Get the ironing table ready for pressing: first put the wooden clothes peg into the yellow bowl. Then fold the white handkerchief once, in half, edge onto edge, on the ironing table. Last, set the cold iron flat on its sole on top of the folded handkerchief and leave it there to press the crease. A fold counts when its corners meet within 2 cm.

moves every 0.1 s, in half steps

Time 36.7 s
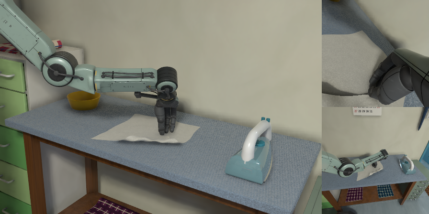C519 R505635569500600500509500600006t519544648i527568650m505569649r484569646e422570536

hold
R499500496
R498500479
R495500459
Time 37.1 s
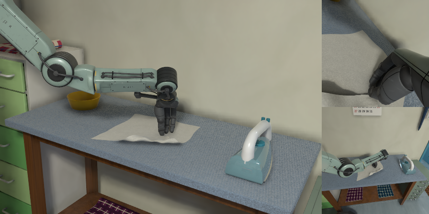C519 R505635567500600500509500600006t519544648i527568650m505569649r484569646e422570535

R493500445
R493500438
R494498440
R494498440
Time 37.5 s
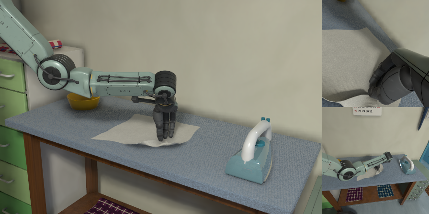C519 R504635555500600500509500600006t519544648i527568650m505569649r484569646e420571530

R495492438
R495482438
R495474438500498500500
R494468440500496500500
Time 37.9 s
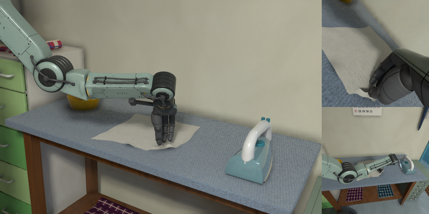C519 R503631541501600500508500600006t519544648i527568650m505569649r484569646e420570523

R494454446498488501500
R496444457498478501500
R498448468499478503500
R498462479499482503500
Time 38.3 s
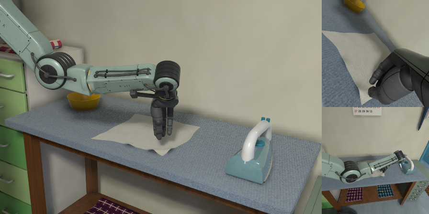C519 R502621531500600500496500600006t519544648i527568650m505569649r484569646e424566519

R500478489
hold
hold
hold
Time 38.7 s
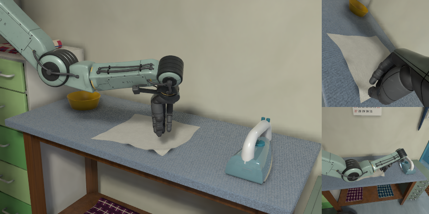C519 R502618529500600500492500600006t519544648i527568650m505569649r484569646e426564518

R501510502500494500500t500496501i500504500m500504501r500504500
R500522506500488500500t500492501i500508500m500508501r500508500
R501526508500486500500t500489500i500511500m500510500r500510500
R501526508500484500500t500489500i500512500m500511500r500510500
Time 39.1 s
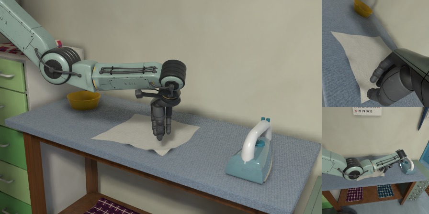C519 R502622530500600500485500599020t519537649i527575650m505576650r484576646e428562519

R501526508500484500500t500489500i500511500m500511500r500511500
R501526508500486500500
R500526506500488500500
R502524506499490498500
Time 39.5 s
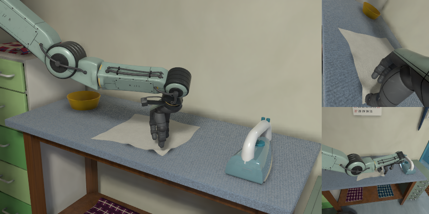C519 R502628532500600500474500596041t519527649i527586650m505586650r484587646e432558520

R500524504499492498500
R501520502
R500518500
R500518500
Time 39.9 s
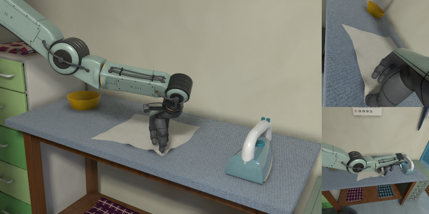C519 R502633533500600500470501595041t519526649i527586650m505587650r484587646e434555520

R498520501
R500518500
R500510500
R500508500500500500500
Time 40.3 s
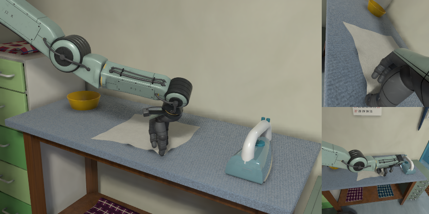C519 R502635533501600500470500595041t519526649i527586650m505587650r484587646e435554520

Rm501500500
Rt500499500
R498508501t500503500i500498500m500498500r500497500
R497508503t500506500i500495500m500495500r500494500
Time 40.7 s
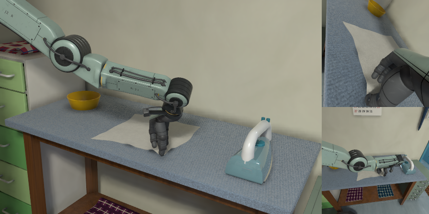C519 R502635533501600500470500595040t520527649i527586650m505586650r484586646e435554520

R498508505
R497508508t500506500i500495500m500495500r500494500
R497508508t500505500i500495500m500495500r500494500
R497508508t500506500i500495500m500495500r500494500
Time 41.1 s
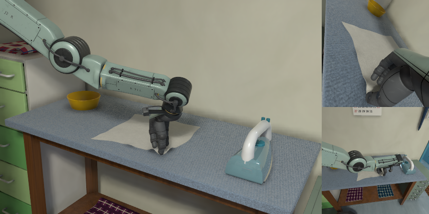C519 R502635534501600500470501595029t519531649i527580650m505579650r484578646e434555520

R495508509t500506500i500495500m500495500r500494500
R495508509t500506499i500495500m500495500r500494500
R495508509t500507499i500495500m500495500r500494500
R495508509t500507499i500495500m500495500r500494500
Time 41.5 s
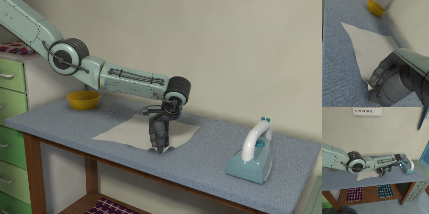C519 R501635535501600500470501595017t519538649i527573650m505573650r484571646e433556521

R496508506i500495500m500495500r500494500
R496506506t500504500i500496500m500495500r500494500
R496506506t500504500i500495500m500495500r500494499
R496506506t500504500i500496500m500495500r500494499
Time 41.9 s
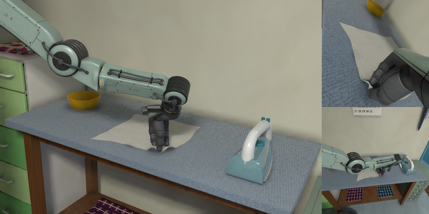C519 R501635536501600500470500595009t519541649i527569650m505568650r484564646e433557522

R497508508t500506500i500495500m500495500r500494500
Rt501506500i500495500m500495500
R498504505t501507500i500495500m500495500
R504490509501502502500t500508499i500494500m500495500
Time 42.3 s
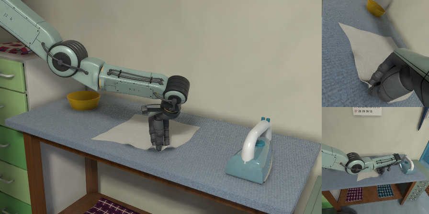C519 R501635537501600499470501595000t519544650i527563650m505562650r483558646e432558522

R512472515501508502500t500508499i500495499
R518458525502518499500t500506499i500497499m500498499
R520456533502528499500t502519494i500491497m500494497
R522456539500534500500t503531488i499485494m501490495
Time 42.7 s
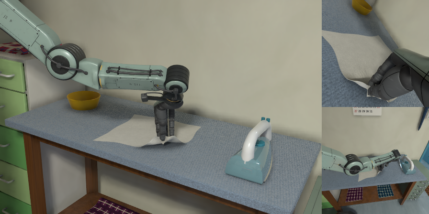C519 R505626544500600500486500599000t520545650i527560650m505561651r484558646e430561524

R526458544500538500500t504539483i498480491m501488493
R526466544500538500500
R526474544500538500500
R525480542502538499500m502489495
